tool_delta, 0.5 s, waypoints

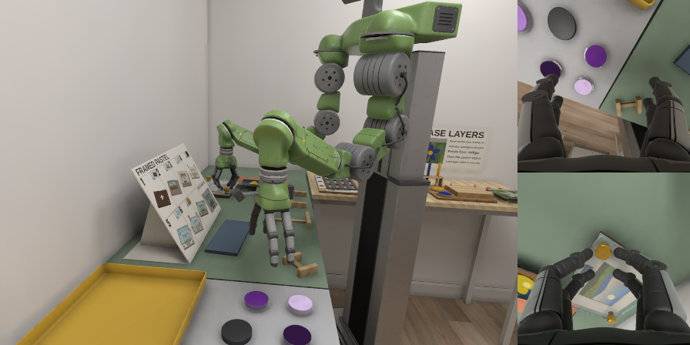R -136 428 1364, -3 100 7, -90 0 -44, 29, tips 19 -23 147, 18 22 147, -18 22 146, -18 -22 146. L 38 339 656, 0 100 0, -32 0 95, 126, tips 18 74 147, 18 -74 147, -18 -74 147, -18 74 147. Base. Camera 478, 1 26 97, 100 -4 0

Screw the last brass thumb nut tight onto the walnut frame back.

R509516499490500372501t500500500i500500500m500500500r500500500 B500500500
